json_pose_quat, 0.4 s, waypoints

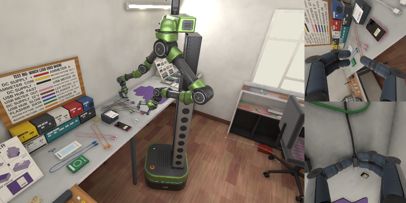R 552 -385 802, 23 -17 -96, 82 -50 29, 10, tips 0 -15 127, 12 13 131, -12 13 131. L 266 207 1031, 87 2 -49, -49 -2 -87, 20, tips 0 19 129, 12 -18 130, -12 -18 130. Base. Camera 85 1298 1757, 6 -86 -50, -100 -8 2
{"right": {"position": [0.552, -0.385, 0.802], "rotation": [0.132, 0.863, 0.484, 0.060], "gripper": 0.010, "thumb": [0.000, -0.015, 0.127], "index": [0.012, 0.013, 0.131], "middle": [-0.012, 0.013, 0.131]}, "left": {"position": [0.266, 0.207, 1.031], "rotation": [0.361, -0.618, 0.602, -0.355], "gripper": 0.020, "thumb": [0.000, 0.019, 0.129], "index": [0.012, -0.018, 0.130], "middle": [-0.012, -0.018, 0.130]}, "base": [0.000, 0.000, 0.000]}

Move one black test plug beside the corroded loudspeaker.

{"right": {"position": [0.548, -0.382, 0.833], "rotation": [0.127, 0.869, 0.475, 0.058], "gripper": 0.024, "thumb": [0.000, -0.022, 0.130], "index": [0.012, 0.018, 0.131], "middle": [-0.012, 0.018, 0.131]}, "left": {"position": [0.307, 0.115, 0.976], "rotation": [0.285, -0.751, 0.557, -0.213], "thumb": [0.000, 0.020, 0.129]}}
